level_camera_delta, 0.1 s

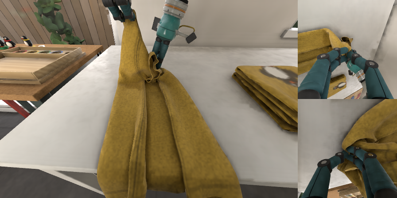R 23 161 352, -28 96 -4, -27 -12 -95, 0, tips 0 -6 146, 12 6 147, -12 3 147. L -49 10 295, 14 90 41, 9 -42 90, 0, tips 0 7 146, 12 -6 146, -12 -6 146. Base. Head 3 42. Camera 184, 0 67 74, 100 0 0

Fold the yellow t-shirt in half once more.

R508489503501508499500t500526484i500478489m500479489 L499505511496499499500t500475485i500519491m500520490 B500500500
